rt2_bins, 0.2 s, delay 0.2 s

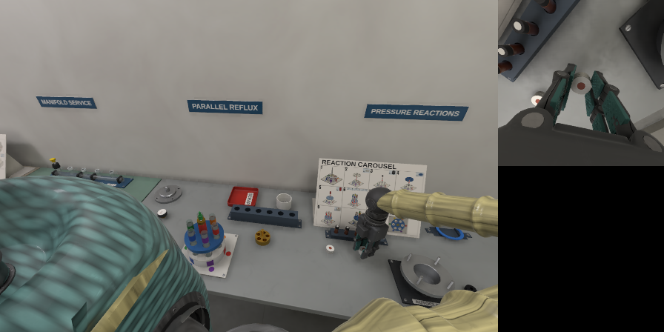R 673 -436 63, 0 0 -100, -80 -61 0, 27. Base. Camera 24 -238 789, 79 29 -54, 32 -95 -4

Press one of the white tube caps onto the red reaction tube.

0 120 160 145 128 128 128 221 128 128 128
